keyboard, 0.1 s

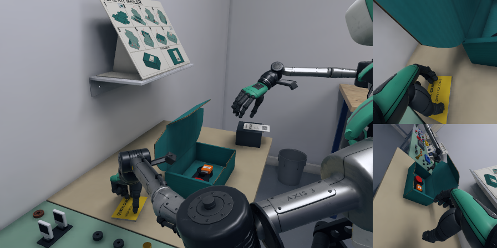R 244 346 988, -33 94 -3, -70 -26 -67, 76, tips 15 1 125, 21 92 126, 4 93 126, -13 93 122, -28 94 108. L -158 500 639, -2 100 -1, 45 0 -89, 56, tips 12 -12 125, 24 -83 125, 6 -83 125, -10 -40 66, -21 -39 60. Base. Camera 521, 0 37 93, 100 -1 0

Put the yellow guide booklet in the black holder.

L> d15 s7 q4 z2
